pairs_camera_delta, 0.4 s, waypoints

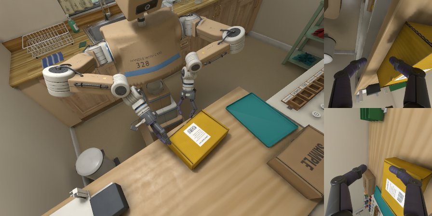R 17 139 602, 60 80 -2, -24 20 95, 50, tips 0 -33 146, 0 33 147. L 140 35 845, -2 94 35, 78 23 -58, 50, tips 0 33 146, 0 -33 147. Base. Camera 1609, -12 -59 -80

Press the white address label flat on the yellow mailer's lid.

R: position x=-1 y=-1 z=+0 rotation rx=+0.0 ry=+0.1 rz=+0.0 grip=-1 thumb thumb_x=+0 thumb_y=+0 thumb_z=+0 index index_x=+0 index_y=+0 index_z=+0 | L: position x=+9 y=-78 z=-50 rotation rx=+0.1 ry=+0.1 rz=+0.0 grip=+1 thumb thumb_x=+0 thumb_y=+1 thumb_z=+0 index index_x=+0 index_y=+0 index_z=+0
